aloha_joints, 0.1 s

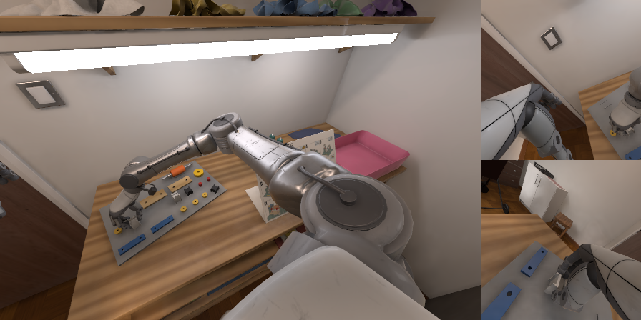R joints 74 34 -86 85 103 -39 -35, 648 10 41, 0 0 -100, 2 100 0, 21, tips 16 32 134, 25 69 135, 6 70 135, -12 63 131. L joints 75 57 -53 124 61 -95 77, 635 152 361, 0 0 -100, -100 0 0, 104, tips 9 10 133, 25 -112 135, 6 -113 135, -11 -113 131. Torso joints 746. Base. Head -44 41. Camera 118 -58 653, 54 -53 -66, -70 -72 0
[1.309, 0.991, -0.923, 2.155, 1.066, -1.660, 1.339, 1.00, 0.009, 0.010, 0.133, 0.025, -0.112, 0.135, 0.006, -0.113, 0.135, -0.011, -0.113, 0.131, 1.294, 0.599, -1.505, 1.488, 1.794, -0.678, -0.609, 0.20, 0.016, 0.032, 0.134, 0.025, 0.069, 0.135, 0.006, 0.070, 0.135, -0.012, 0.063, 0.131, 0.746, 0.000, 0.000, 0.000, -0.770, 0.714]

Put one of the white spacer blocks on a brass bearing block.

[1.309, 0.992, -0.923, 2.156, 1.065, -1.660, 1.339, 1.00, 0.009, 0.010, 0.133, 0.025, -0.112, 0.135, 0.006, -0.113, 0.135, -0.011, -0.113, 0.131, 1.301, 0.605, -1.503, 1.497, 1.794, -0.682, -0.601, 0.06, 0.019, 0.065, 0.120, 0.022, 0.049, 0.127, 0.006, 0.057, 0.130, -0.012, 0.063, 0.131, 0.746, 0.000, 0.000, 0.000, -0.770, 0.714]
